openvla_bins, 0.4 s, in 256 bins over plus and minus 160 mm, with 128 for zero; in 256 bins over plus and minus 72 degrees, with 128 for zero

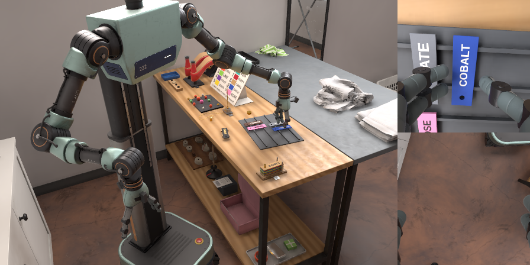R -190 288 1160, 7 85 52, 60 -45 66, 126, tips 0 -75 146, 12 74 147, -12 74 147. L 436 -51 1830, 7 86 51, 26 48 -84, 34, tips 0 26 146, 12 -24 146, -12 -25 146. Base. Camera 976, -7 -85 -51

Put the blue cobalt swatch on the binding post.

128 128 128 128 128 128 255 128 128 128 128 128 128 128 128 128 128 131 129 128 128 128 69 128 128 128 128 128 128 128 128 128 128 128 128
